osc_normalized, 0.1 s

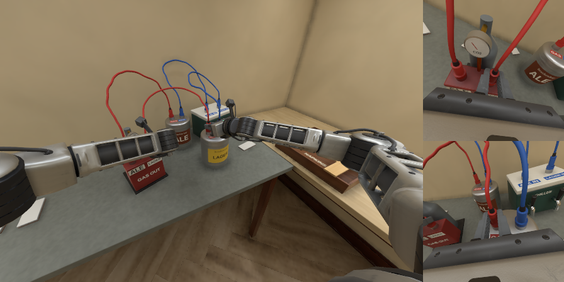R 642 -254 214, 90 25 -35, 26 -96 0, 17. L 648 7 174, 79 29 -54, 35 -94 0, 17. Base. Camera 124 -36 517, 76 -33 -56, -40 -92 0

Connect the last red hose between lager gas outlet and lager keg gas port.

[-0.003, -0.002, -0.018, -0.003, 0.016, -0.001, 1.00, -0.005, 0.002, -0.015, -0.002, 0.012, 0.002, 0.99, 0.000, 0.000, 0.000]
